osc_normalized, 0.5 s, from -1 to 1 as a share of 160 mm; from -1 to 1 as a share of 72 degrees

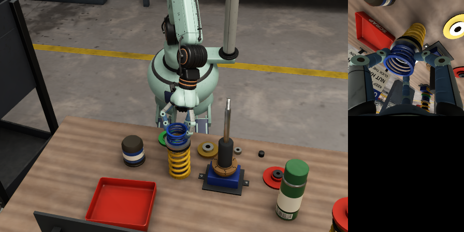R 438 32 201, 34 -16 -93, -1 99 -17, 64, tips 0 -46 146, 24 14 144, -40 24 147. Base. Camera 1410 129 1097, -75 -9 -65, -8 100 -4

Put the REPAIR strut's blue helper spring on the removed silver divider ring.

[0.002, 0.000, -0.034, 0.000, 0.000, 0.000, 0.03, 0.000, -0.093, 0.012, 0.021, 0.013, 0.001, -0.085, 0.105, 0.018, 0.000, 0.000, 0.000]
